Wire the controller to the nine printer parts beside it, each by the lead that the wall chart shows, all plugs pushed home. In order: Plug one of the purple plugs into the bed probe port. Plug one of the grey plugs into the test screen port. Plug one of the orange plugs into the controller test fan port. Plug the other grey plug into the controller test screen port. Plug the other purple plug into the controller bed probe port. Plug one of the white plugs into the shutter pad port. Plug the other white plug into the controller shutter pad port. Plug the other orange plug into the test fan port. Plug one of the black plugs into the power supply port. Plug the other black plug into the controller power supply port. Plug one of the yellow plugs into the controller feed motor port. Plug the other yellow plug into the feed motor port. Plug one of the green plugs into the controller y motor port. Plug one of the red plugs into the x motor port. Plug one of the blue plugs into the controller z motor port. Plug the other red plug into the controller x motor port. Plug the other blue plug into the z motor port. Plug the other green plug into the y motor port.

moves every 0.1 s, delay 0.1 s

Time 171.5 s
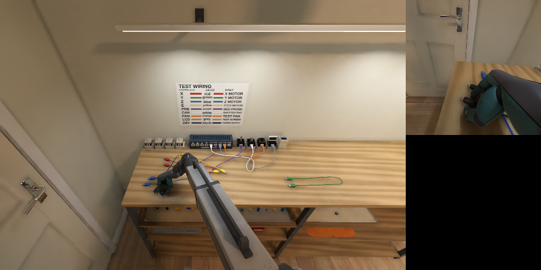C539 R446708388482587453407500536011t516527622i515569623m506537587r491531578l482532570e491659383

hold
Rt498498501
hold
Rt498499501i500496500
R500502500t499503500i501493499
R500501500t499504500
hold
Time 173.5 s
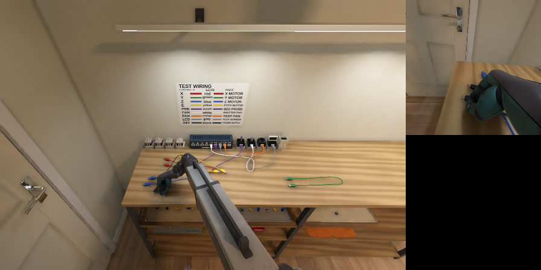C539 R446708387482587453407500536000t516540621i516563622m506535584r492531575l483531567e491659382

R501496501t500508497i501491498m500498496r500499496l502500496
R501493501t500504499i500496499m500498496r500499496l501499496
R501489501m500499496r500499496l501499496
R500486500m500499496r500499496
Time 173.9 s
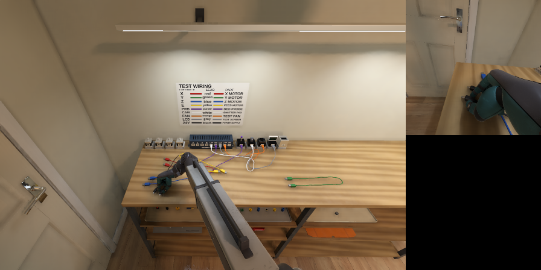C539 R446706388482587453407500536000t516540621i516564622m506533580r492529572l484530562e491657382

R500484500m500499496r500499496l500500498
R500484500m500499496r500499496
R501486501t501505498m500499496r500500496l500501499
R501491501
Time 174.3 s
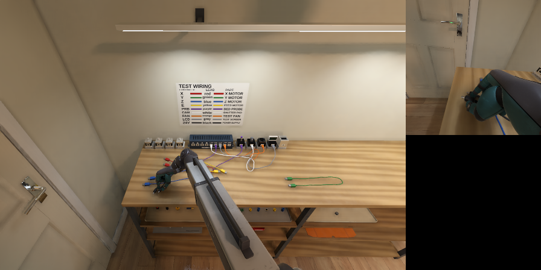C539 R446699387482587453407500536000t516539621i516564622m507533576r492528568l483530559e491652382

R500495501m500500497r500500497l500501499
hold
hold
hold
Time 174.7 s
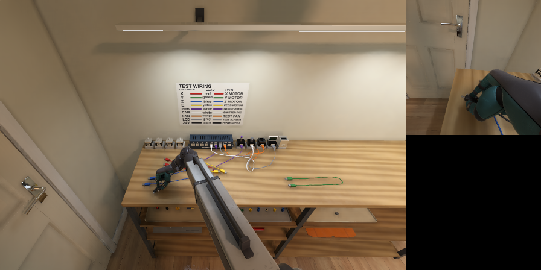C539 R446697387482587453407500536000t517540621i516564622m507533572r492528566l483531557e491650382

Rr500501498
R501494501498501501500
R502476503492503503500
R502460505487504505500
R503455505486505506500t501506498i501494499m500500499r500500498
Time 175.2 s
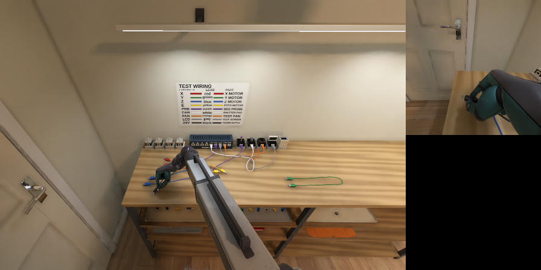C539 R446693388479584449407500538000t517540621i516564622m507533572r492529565l483531557e492647383

R502455505486505507500t501507497i501492498m500500498
R502454505486505507500t501509496i501490498l501500500
R502452505485506507500t502511495i502488497
R503450505486506508500t502513495i502487497
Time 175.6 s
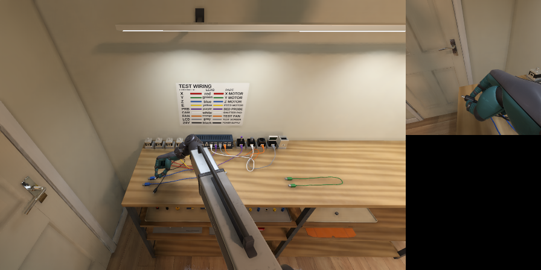C539 R446673389468570436410500544000t517540621i516563622m507533571r492529565l483531557e496637388

R503449506488507508500t502513494i502485496
R503450507490508506500
R503450507491509506500
R503448508491509506500
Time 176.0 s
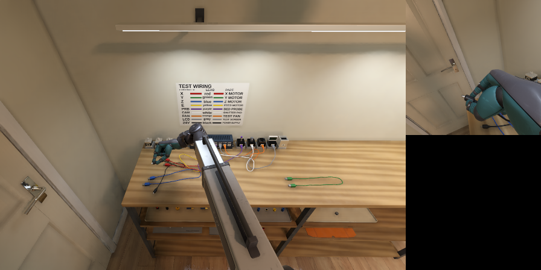C539 R447648392453553429417500555000t518541620i516563622m507533570r492529564l483531557e502622390

R503446509491509507500
R503445508492510507500
R503446508493510507500
R502448508493509507500
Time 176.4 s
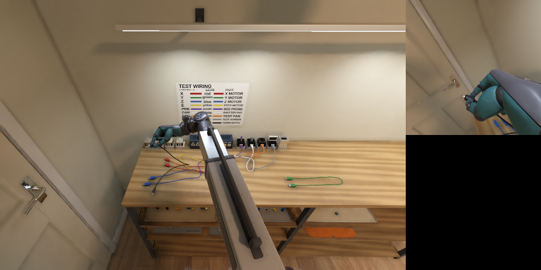C539 R447627395441542431424500565000t518541620i516563622m507533570r492529564l483531557e505611389

R502449508493509507500
R503447509495510506500
R503445510497510504500t500512495
R502444511498510503500
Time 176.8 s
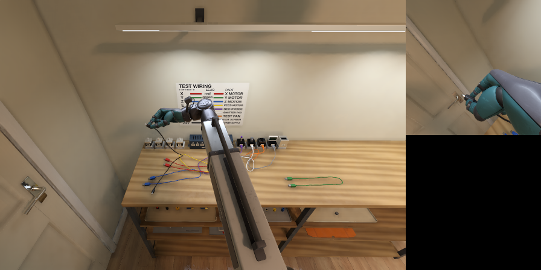C539 R448604398429531437434500575000t518541620i516563622m507533570r492529564l483531557e509596386

R502445512498510503500
R502447511498509503500
R502449511499509502500
R503448512499510502500
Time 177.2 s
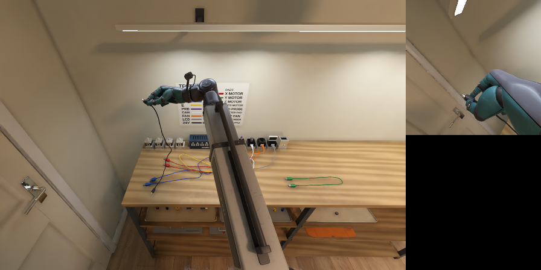C539 R448581403420527447445500583000t517541620i516563622m507533570r492529564l483531557e510578385

R503445511499510503500
R502444511499509503500
R502445512499509503500
R502449511499509502500
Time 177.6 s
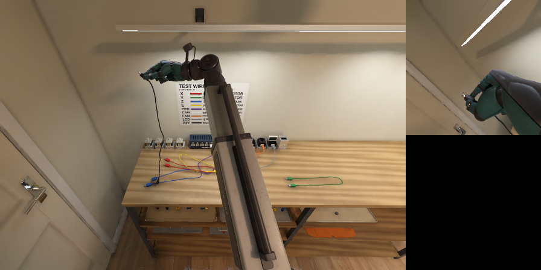C539 R449557408413525458457500590000t517541620i516563622m507533570r492529564l483531557e511559383

R502451510499509502500
R502452510499509502500
R502456510500508502500
R501472506500505502500
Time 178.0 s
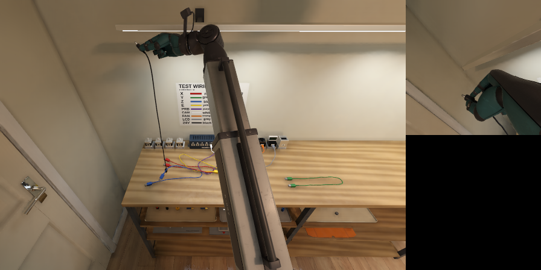C539 R449535413407522470469500595000t517541620i516563622m507533570r492529564l483531557e510541382

R501488503
R501497502500501501500
hold
hold
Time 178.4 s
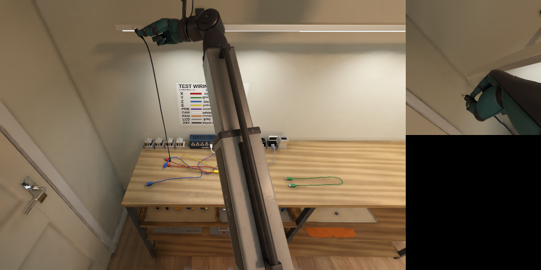C539 R450527415406521474474500597000t517541620i516563622m507533570r492529564l483531557e510534381

hold
hold
R500500501
hold
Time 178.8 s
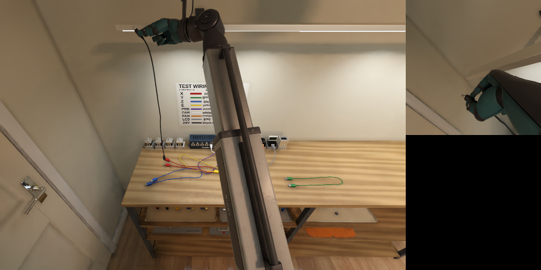C539 R450527415406521475474500597000t517541620i516563622m507533570r492529564l483531557e510535381

hold
R521504495500499500500
R542508488500498500500
R551509485500497500500
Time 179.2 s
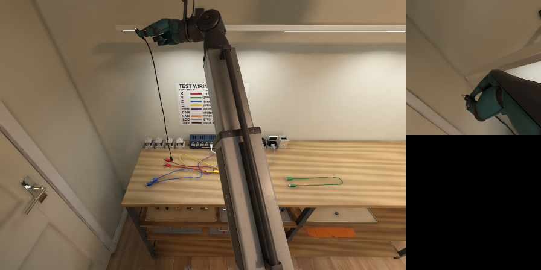C539 R453528414406521474474500596000t517541620i516563622m507533570r492529564l483531557e513535380

R551509485500497500500t501511496
R549509486500496500500
R549509486500496499500
R550509486500497499500
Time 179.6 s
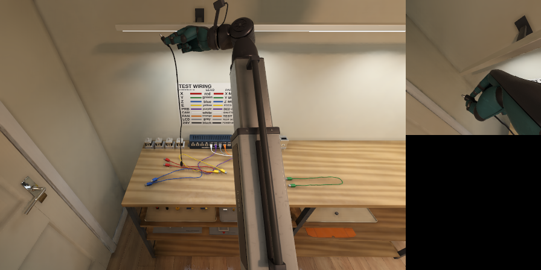C539 R474532407407520471470500595000t517540621i516563622m507533570r492529564l483531557e531540375

R550509485500497500500
R549509485500496500500
R548510486500496500500
R546513489
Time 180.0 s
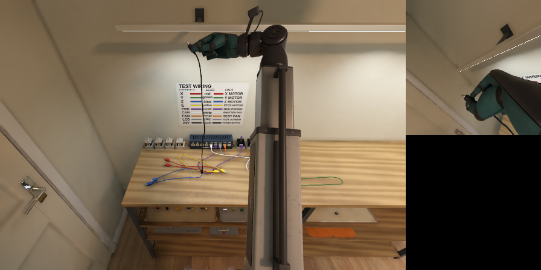C539 R495536400408521467467499594000t517540621i516563622m507533570r492529564l483531557e549543371

R542516492
R534523497500500499500
R527529502500502499500
R524534507500504499500
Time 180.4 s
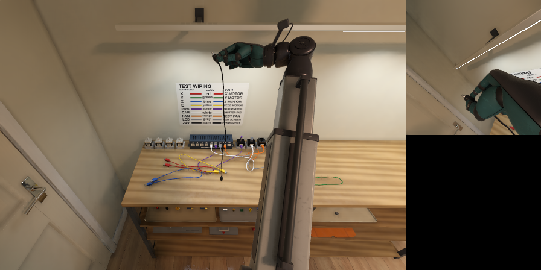C539 R513543396408521466465499594000t517540621i516563622m507533570r492529564l483531557e564549368

R522535509500506499500
R525536510500508499500
R528536511500510498500
R531536512500511498500
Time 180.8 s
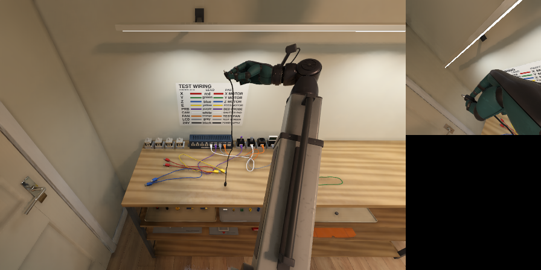C539 R523558400406521475474499597000t517540621i516563622m507533570r492529564l483531557e571562365

R532536512500512498500
R533536512500513497500
R534537513500513497500
R535538513500514496500
